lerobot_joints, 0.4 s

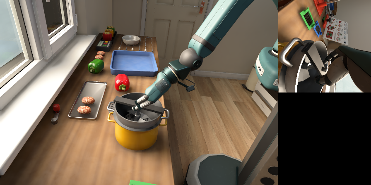R joints -44 46 104 -22 -54, 538 436 161, 64 -6 -77, 10 100 1, 30, tips 15 16 124, 15 77 125, 7 44 73. Torso joints 767. Base. Camera 342 959 583, 30 -78 -56, -91 -40 7
{"j1.pos": -44.0, "j2.pos": 46.2, "j3.pos": 103.7, "j4.pos": -22.5, "j5.pos": -54.1, "grip.pos": 31, "thumb_x.pos": 15.4, "thumb_y.pos": 16.1, "thumb_z.pos": 124.4, "index_x.pos": 15.4, "index_y.pos": 77.5, "index_z.pos": 125.2, "middle_x.pos": 6.5, "middle_y.pos": 43.7, "middle_z.pos": 72.6, "t1.pos": 766.9, "forward.pos": 0.0, "left.pos": 0.0, "turn_left.pos": 0.0}

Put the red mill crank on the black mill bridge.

{"j1.pos": -44.5, "j2.pos": 42.9, "j3.pos": 105.6, "j4.pos": -21.0, "j5.pos": -54.1, "grip.pos": 31, "thumb_x.pos": 15.7, "thumb_y.pos": 15.7, "thumb_z.pos": 124.4, "index_x.pos": 15.4, "index_y.pos": 77.9, "index_z.pos": 125.2, "middle_x.pos": 6.5, "middle_y.pos": 43.8, "middle_z.pos": 73.0, "t1.pos": 767.0, "forward.pos": 0.0, "left.pos": 0.0, "turn_left.pos": 0.0}
